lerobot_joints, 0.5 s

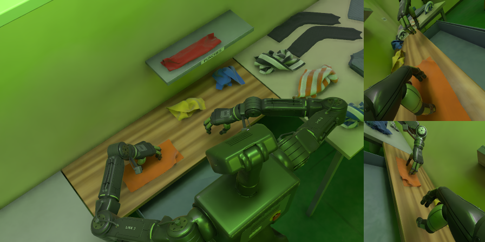R joints 20 73 -37 128 65 -39 3, 396 -208 889, 14 14 -98, 69 69 20, 34, tips 15 22 124, 24 71 125, 6 72 125, -10 40 66, -21 39 60. L joints 57 33 -66 82 92 -65 -53, 485 76 826, 0 -2 -100, 1 100 -2, 72, tips 15 -3 124, 24 -91 125, 7 -90 125, -10 -40 66, -22 -39 60. Torso joints 415. Base. Camera -325 439 2433, 46 -31 -83, -62 -79 -5
{"right_j1.pos": 20.1, "right_j2.pos": 72.7, "right_j3.pos": -37.1, "right_j4.pos": 127.9, "right_j5.pos": 65.3, "right_j6.pos": -39.4, "right_j7.pos": 2.9, "right_grip.pos": 36, "right_thumb_x.pos": 14.8, "right_thumb_y.pos": 21.9, "right_thumb_z.pos": 123.8, "right_index_x.pos": 23.6, "right_index_y.pos": 70.8, "right_index_z.pos": 125.0, "right_middle_x.pos": 5.9, "right_middle_y.pos": 71.6, "right_middle_z.pos": 125.1, "right_ring_x.pos": -9.7, "right_ring_y.pos": 40.0, "right_ring_z.pos": 65.8, "right_little_x.pos": -21.3, "right_little_y.pos": 39.3, "right_little_z.pos": 59.8, "left_j1.pos": 56.5, "left_j2.pos": 32.6, "left_j3.pos": -65.9, "left_j4.pos": 82.4, "left_j5.pos": 91.7, "left_j6.pos": -65.4, "left_j7.pos": -53.3, "left_grip.pos": 75, "left_thumb_x.pos": 15.3, "left_thumb_y.pos": -3.3, "left_thumb_z.pos": 124.4, "left_index_x.pos": 24.3, "left_index_y.pos": -90.9, "left_index_z.pos": 125.5, "left_middle_x.pos": 6.7, "left_middle_y.pos": -89.6, "left_middle_z.pos": 125.1, "left_ring_x.pos": -9.8, "left_ring_y.pos": -40.2, "left_ring_z.pos": 66.0, "left_little_x.pos": -21.7, "left_little_y.pos": -38.6, "left_little_z.pos": 59.7, "t1.pos": 415.1, "forward.pos": 0.0, "left.pos": 0.0, "turn_left.pos": 0.0}

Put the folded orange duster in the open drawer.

{"right_j1.pos": 20.1, "right_j2.pos": 72.7, "right_j3.pos": -37.1, "right_j4.pos": 127.9, "right_j5.pos": 65.3, "right_j6.pos": -39.4, "right_j7.pos": 2.9, "right_grip.pos": 36, "right_thumb_x.pos": 14.8, "right_thumb_y.pos": 22.0, "right_thumb_z.pos": 123.8, "right_index_x.pos": 23.7, "right_index_y.pos": 70.8, "right_index_z.pos": 125.0, "right_middle_x.pos": 5.9, "right_middle_y.pos": 71.7, "right_middle_z.pos": 125.1, "right_ring_x.pos": -9.8, "right_ring_y.pos": 40.3, "right_ring_z.pos": 65.5, "right_little_x.pos": -20.7, "right_little_y.pos": 39.4, "right_little_z.pos": 59.1, "left_j1.pos": 55.5, "left_j2.pos": 32.3, "left_j3.pos": -66.1, "left_j4.pos": 81.6, "left_j5.pos": 91.3, "left_j6.pos": -64.6, "left_j7.pos": -54.4, "left_grip.pos": 78, "left_thumb_x.pos": 15.4, "left_thumb_y.pos": -1.5, "left_thumb_z.pos": 124.0, "left_index_x.pos": 23.5, "left_index_y.pos": -92.6, "left_index_z.pos": 124.8, "left_middle_x.pos": 6.7, "left_middle_y.pos": -92.3, "left_middle_z.pos": 124.8, "left_ring_x.pos": -9.8, "left_ring_y.pos": -40.3, "left_ring_z.pos": 66.2, "left_little_x.pos": -21.6, "left_little_y.pos": -38.6, "left_little_z.pos": 59.7, "t1.pos": 415.1, "forward.pos": 0.0, "left.pos": 0.0, "turn_left.pos": 0.0}
